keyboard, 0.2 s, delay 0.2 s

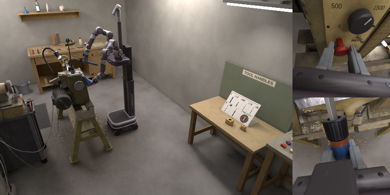R -894 1007 2825, -37 91 -20, -48 0 88, 35. L -734 1155 2383, -81 55 -20, -24 1 97, 33. Base. Camera 1524, 0 49 87, 100 0 0

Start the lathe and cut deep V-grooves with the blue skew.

R> d1 r1 w1 x35 L> a1 z21
